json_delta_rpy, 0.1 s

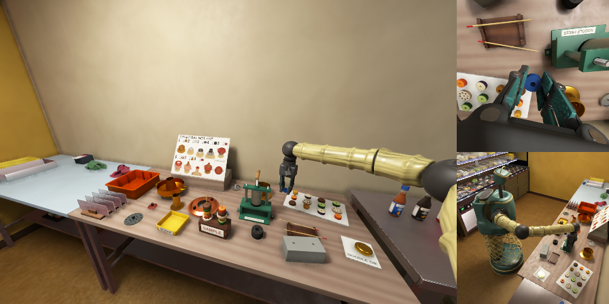R 850 -388 982, 0 -1 -100, 68 73 -1, 27. Base. Camera 143 -8 1451, 94 -8 -32, -8 -100 0

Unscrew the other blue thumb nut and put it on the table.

{"arm": {"position": {"x": -0.3, "y": -5.2, "z": -15.5}, "rotation": {"roll": 0.1, "pitch": -0.2, "yaw": -9.6}, "grip": 0.17}}
